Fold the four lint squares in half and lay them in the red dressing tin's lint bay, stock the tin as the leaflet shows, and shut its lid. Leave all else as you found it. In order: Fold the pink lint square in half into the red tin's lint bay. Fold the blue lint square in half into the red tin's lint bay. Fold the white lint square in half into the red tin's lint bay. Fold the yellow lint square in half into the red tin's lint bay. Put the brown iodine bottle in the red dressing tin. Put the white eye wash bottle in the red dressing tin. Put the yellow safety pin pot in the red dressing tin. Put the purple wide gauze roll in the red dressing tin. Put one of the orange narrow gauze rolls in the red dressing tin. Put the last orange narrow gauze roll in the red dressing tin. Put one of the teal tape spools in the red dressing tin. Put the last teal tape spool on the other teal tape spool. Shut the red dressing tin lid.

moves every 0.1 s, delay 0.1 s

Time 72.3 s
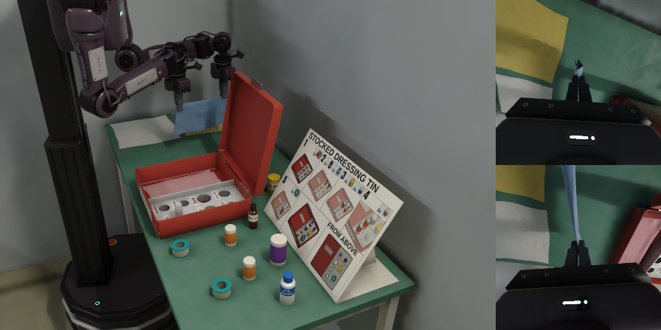C530 R433672640499600499558500418003e381631564 L473672668500600499557499418002e382631670

B460465462
B459464461
B462467464
B470474471
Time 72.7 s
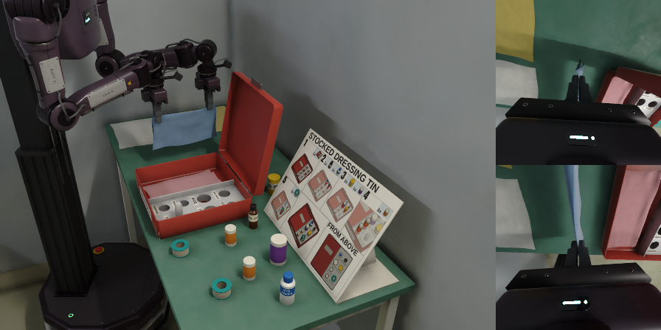C530 R416671612500600500548500412003e359631546 L460670636500600500547500412002e372631651

B481483481
B492492492
B502491497
B509479495
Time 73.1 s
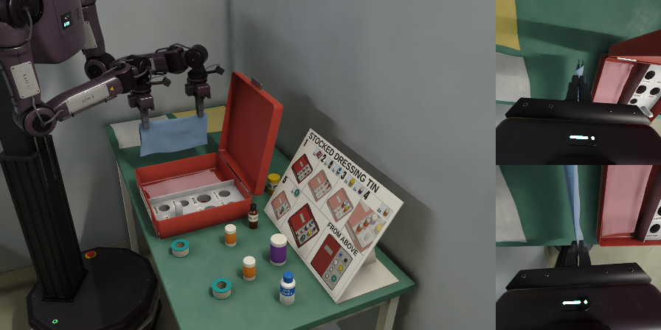C530 R412671605500600500545500411003e352631540 L457671628500600500544499410002e370631644

B513465491
B516456488
B517453488
B514459490
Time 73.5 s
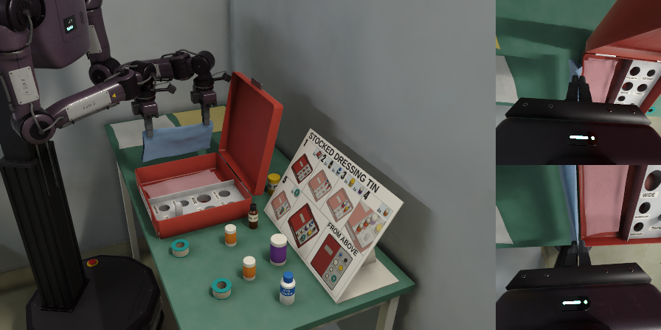C530 R419671583500600500542501409003e355631521 L464671604500600500541500409002e377631625

B510472493
B504488497
hold
hold
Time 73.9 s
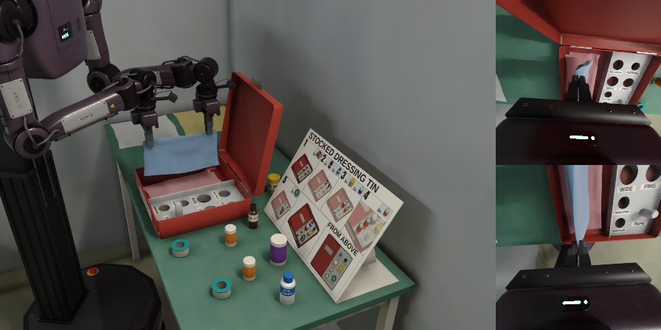C530 R421671575500600500541500409003e357631513 L466671595500600500540500408002e378631617

hold
hold
hold
hold
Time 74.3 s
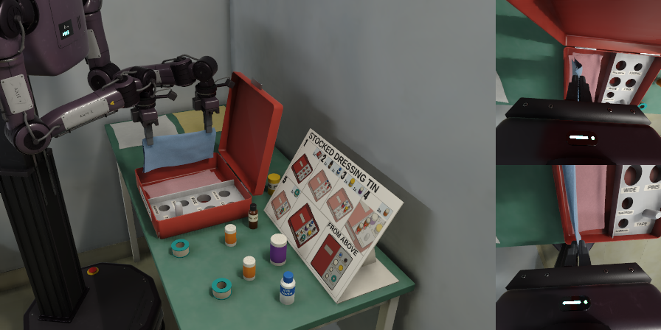C530 R420671576500600500541500409003e357631514 L466671596500600500540500408002e379631617

hold
hold
hold
hold
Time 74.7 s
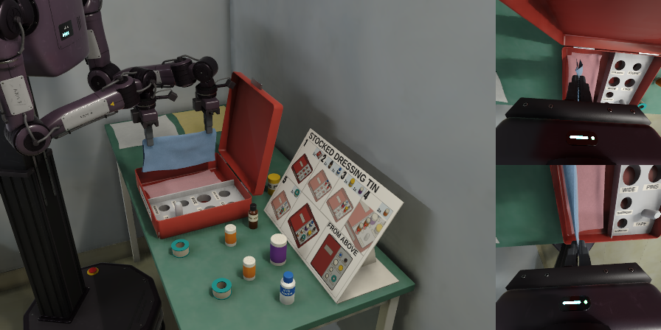C530 R420671576500600500541500409003e357631514 L466671596500600500540500408002e379631617

hold
hold
hold
hold
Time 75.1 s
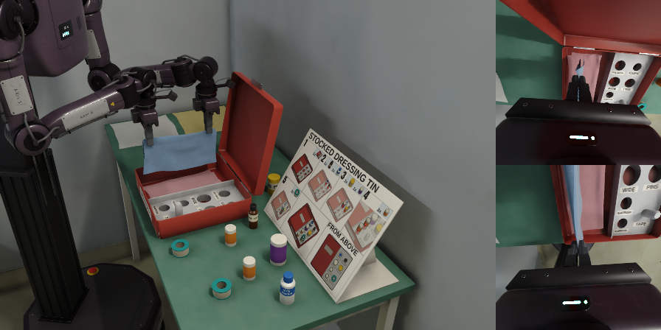C530 R421671576500600500541500409003e357631514 L466671596500600500540500408002e379631617

hold
hold
hold
hold
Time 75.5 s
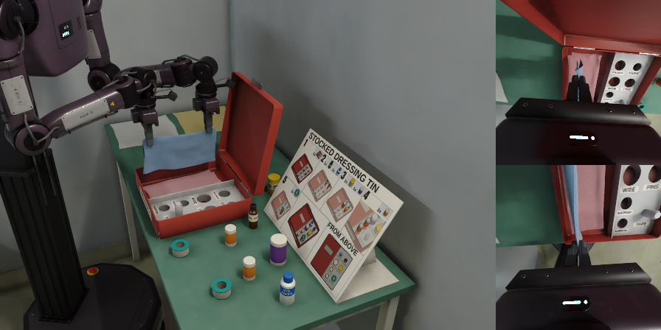C530 R420671576500600500541500409003e357631514 L466671596500600500540500408002e379631617

hold
hold
hold
hold
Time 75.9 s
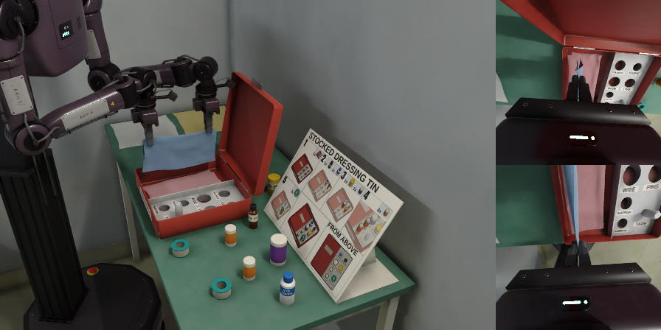C530 R420671576500600500541500409003e357631514 L466671596500600500540500408002e379631617

hold
hold
hold
hold
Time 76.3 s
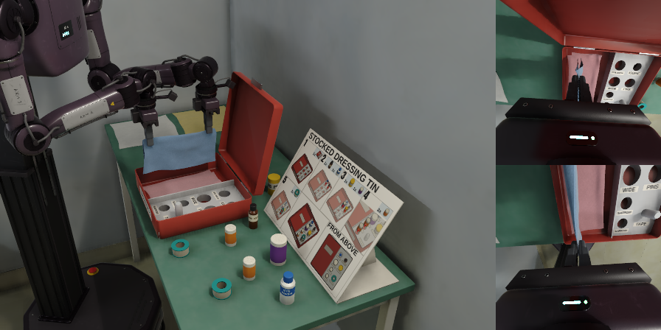C530 R420671576500600500541500409003e357631514 L466671596500600500540500408002e379631617

hold
hold
R496504503 L496504502
R493509507500501499500 L493510505
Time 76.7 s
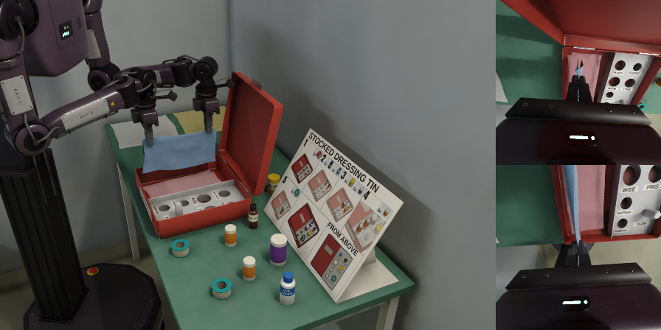C530 R420672576500600500541500409003e357631514 L465672596500600500540500408002e378631617

R490515511 L491516510
R489519513 L489520514
R490521514 L490521514
R493520512 L493520512
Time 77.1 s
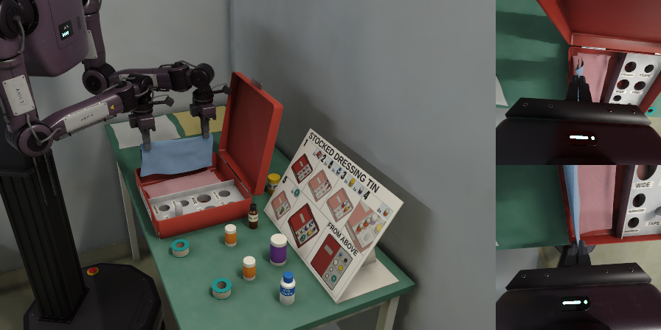C530 R416680582500600500540499408003e359631512 L462680602500600500540500408002e373632618

R496515507 L496515507
R498509502 L498509501
R499505499 L499505499
R499504498 L499503499
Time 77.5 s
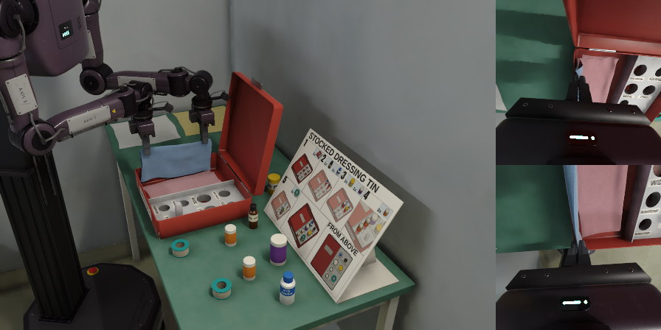C530 R415685584500600500540500408003e360631512 L461686604500600500540500408002e371632619

R500506496 L500505497
R501508494 L502508493
R503509490502500501500 L504509489502500501500
R504509487503500502500 L505509487503501501500
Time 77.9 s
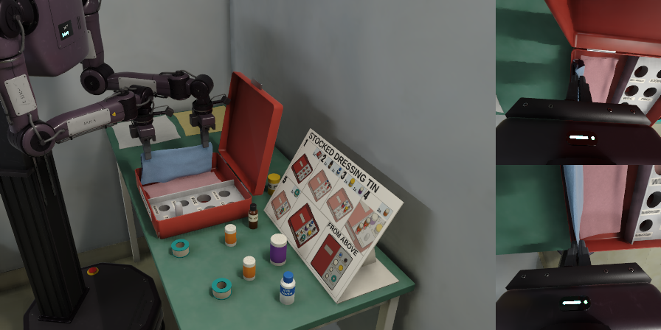C530 R416689582500600501540501408003e359632511 L462689601499600501540501408002e374632619

R505510485504500502500 L505509486504500501500
R505511486504500501500 L504510486504500501500
R504512486504500501500 L504511486504500502500
R504512486504500501500 L505512486504500502500
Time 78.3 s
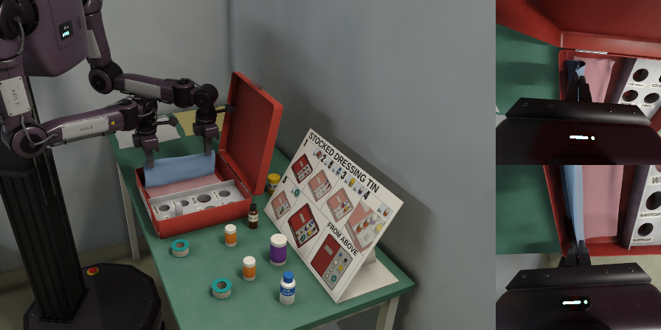C530 R419694575497600507540508409003e355632510 L465694595497600507540508409002e381631620

R505512486504500501500 L505512486503500501500
R505513486503500502500 L505513486503500501500
R505514486503500502500 L505513486504500501500
R505513487504500501500 L505513486504500502500
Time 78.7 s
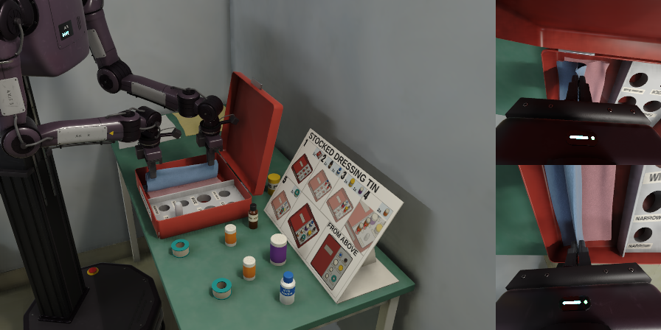C530 R422700569494599512540514409003e352631511 L467700589494599513540514409002e389629618

R505513487504501501500 L505513486504500502500
R505514486504501501500 L505513486504501501500
R504514486504500502500 L505513486503500501500
R504514487504500502500 L505513486503500501500
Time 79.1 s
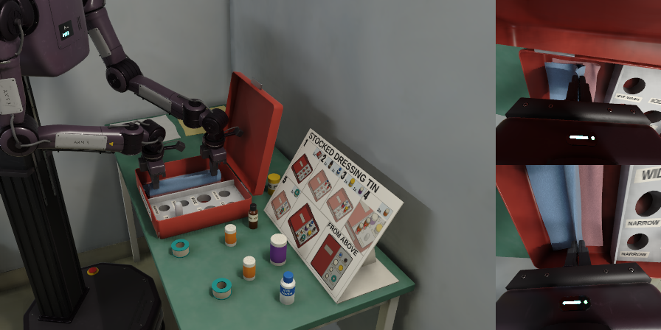C530 R424707563492598519539520410003e351631514 L470707583492598519539521410002e397626612

R504512489503500501500 L504511489503500501500
R504510490502500501500 L503509491503500501500
R503507492502500501500 L502507492
R501505495502500500500 L501505494501500500500
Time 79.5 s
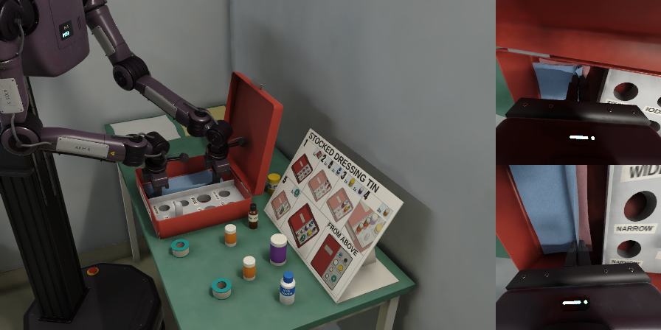C530 R426712559490597523538525411003e353631515 L472712578490597523538525411002e404622606

R500503497 L500502497501500500500
hold
hold
hold
hold
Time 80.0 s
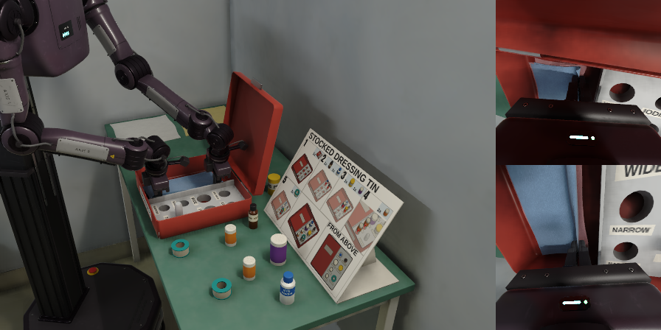C530 R426712558490597524538526411003e353631515 L472712578490597524538526411002e406621605

hold
R500499500 L499499501
L499499502
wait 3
R499500500500500500513 L499500500500500500514
hold
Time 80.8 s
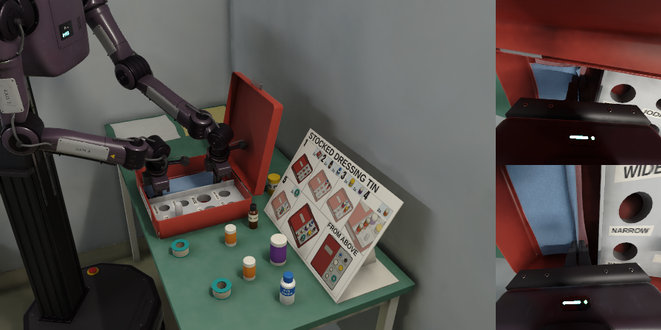C530 R427712558490597524538526411003e353631515 L472712578490597524538526411002e406621605

L499499500
hold
hold
hold
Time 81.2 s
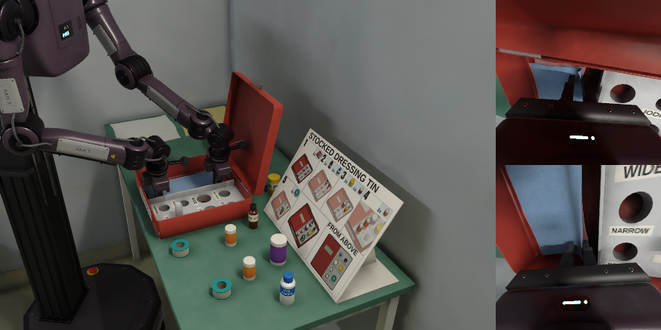C530 R427712558490597524538526411016e353631515 L472713578490597524538526411016e406621605

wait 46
R500498500 L499498500
R500497500 L499497500
R499495499 L499495499
R499492498 L499491499
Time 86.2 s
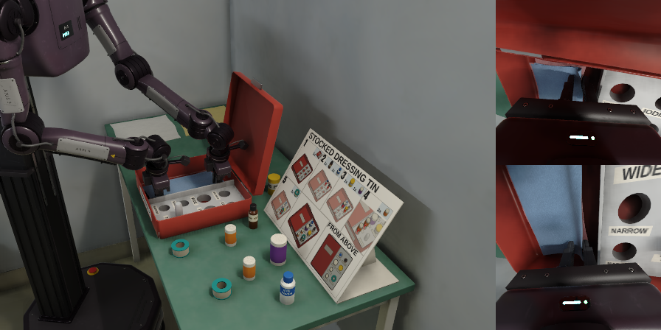C530 R427711558490597524538526411016e353631515 L472711578490597524538526411016e406621605

R500489497 L500488497
R501486495 L501486495
R502483493 L502483493
R503479493 L502479493
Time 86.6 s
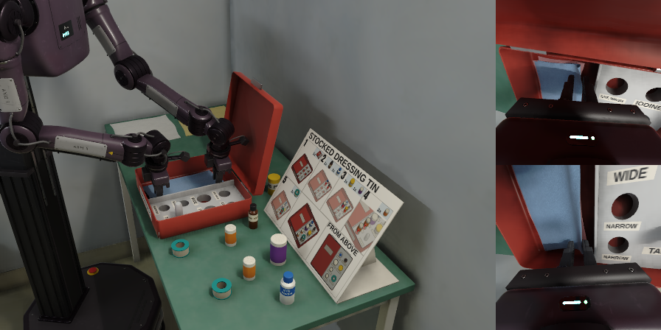C530 R428705556490597524538526411016e351631518 L473705576490597524538526411016e405622605

R502477494498500500500 L502476494498500499500
R500476497496500499500 L501476496496500498500
R499482499496500498500 L499481499496500498500
R499492499 L499491500
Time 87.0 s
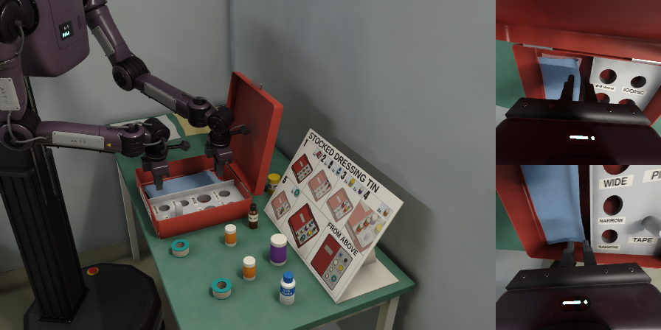C530 R428696554492598520538521410016e348630519 L474696574492598519539521410016e402624608

R499498500499500500500 Le504498503
hold
Le507497503
L499499500e509496502
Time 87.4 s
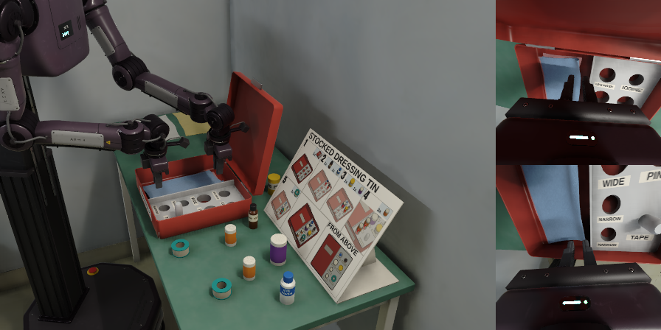C530 R428696554492598519538520410016e349630519 L474696573492598519539521410016e403623609

Le510495501
Le511494500
Le513493500
Le514492500
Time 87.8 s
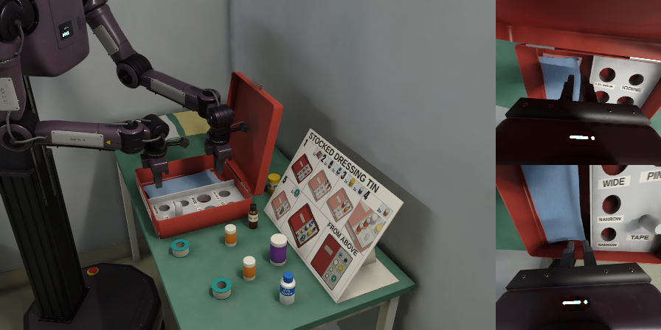C530 R428695554492598519538520410016e349630519 L474696574492598519539521410016e407621610

Le515491500
Le516489500
Le518488500
Le519487500
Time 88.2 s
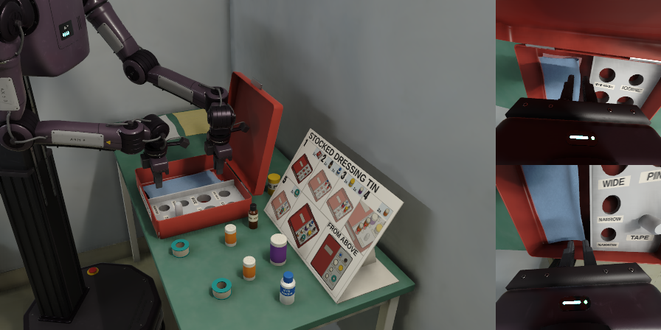C530 R428695554492598519538520410016e349630519 L474696574492598519539521410016e413617610

Le519485500
Le519484499
Le519484499
Le518483499
